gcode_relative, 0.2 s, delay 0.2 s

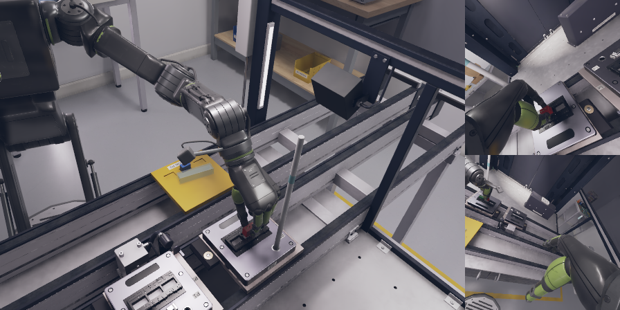R 355 65 435, 0 0 -100, 100 0 0, 96, tips 15 -12 123, 21 106 124, 4 106 125, -13 107 122, -28 104 102. L 669 447 170, 5 1 -100, -96 -28 -5, 3, tips 15 -34 124, 16 -58 126, 7 -45 65, -10 -42 58, -22 -41 52. Base. Camera 1071 199 763, -68 33 -66, 39 92 6

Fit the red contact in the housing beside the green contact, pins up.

T2 G91 G1 X0.0 Y-0.1 Z-2.5 A0.0 B0.0 C0.0 S0.3
